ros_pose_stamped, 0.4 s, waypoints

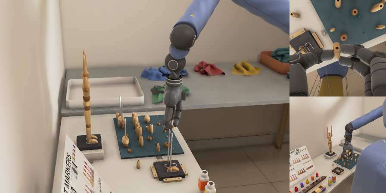R 657 -88 111, 2 -1 -100, -7 -100 1, 10, tips 0 -19 158, 15 14 160, -15 13 160. Camera 471 1027 709, 24 -89 -39, -97 -26 2
pose: {position: {x: 0.6570, y: -0.0881, z: 0.1107}, orientation: {x: 0.999, y: -0.034, z: 0.008, w: 0.003}}
gripper: {position: 0.0097}
thumb: {thumb_x: 0.0000, thumb_y: -0.0187, thumb_z: 0.1584}
index: {index_x: 0.0152, index_y: 0.0142, index_z: 0.1601}
middle: {middle_x: -0.0152, middle_y: 0.0128, middle_z: 0.1602}

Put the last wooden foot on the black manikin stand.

pose: {position: {x: 0.6253, y: 0.0190, z: 0.1814}, orientation: {x: 0.978, y: 0.210, z: 0.004, w: 0.004}}
gripper: {position: 0.0000}
thumb: {thumb_x: 0.0000, thumb_y: -0.0144, thumb_z: 0.1562}
index: {index_x: 0.0152, index_y: 0.0103, index_z: 0.1581}
middle: {middle_x: -0.0152, middle_y: 0.0080, middle_z: 0.1579}
